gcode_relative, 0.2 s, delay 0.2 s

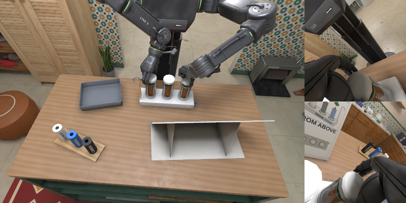R 428 -73 166, 0 0 -100, 86 -51 0, 61, tips 13 2 104, 20 76 106, 5 76 106, -9 34 55, -18 32 50. L 426 103 166, 0 0 -100, 94 35 0, 62, tips 13 -2 104, 20 -76 105, 5 -76 105, -9 -34 55, -18 -33 50. Base. Camera 1016 -37 775, -59 -3 -80, -7 100 2

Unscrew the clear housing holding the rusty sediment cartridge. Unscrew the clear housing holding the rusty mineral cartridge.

T1 G91 G1 X0.1 Y0.3 Z0.3 A0.0 B0.1 C0.5 S50.4
T1 M100 (index) 0.0 -1.2 0.0
T1 M100 (middle) 0.0 -2.4 0.0
T2 G91 G1 X0.3 Y0.3 Z0.4 A0.0 B0.0 C0.4 S51.8
T2 M100 (thumb) -1.2 4.8 0.0
T2 M100 (index) 0.0 2.5 0.0
T2 M100 (middle) 0.0 2.3 0.0
